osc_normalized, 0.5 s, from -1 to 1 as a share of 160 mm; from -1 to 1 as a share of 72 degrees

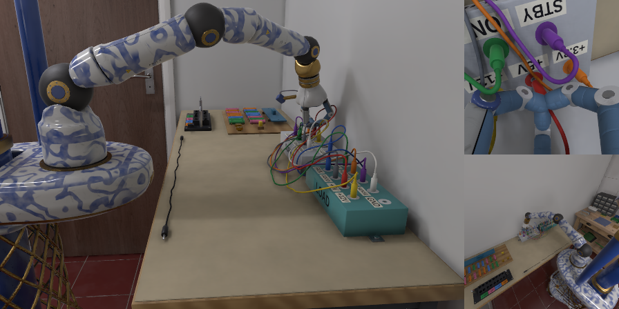R 707 240 938, 23 26 -94, 64 69 35, 0, tips 0 0 129, 8 6 129, -8 6 129. Base. Camera 361 -862 1215, 8 95 -31, 100 -8 0

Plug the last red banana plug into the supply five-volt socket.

[-0.001, -0.004, -0.077, 0.000, 0.000, 0.000, 1.00, 0.000, -0.002, 0.007, 0.000, 0.000, 0.000, 0.000, 0.000, 0.000, 0.000, 0.000, 0.000]
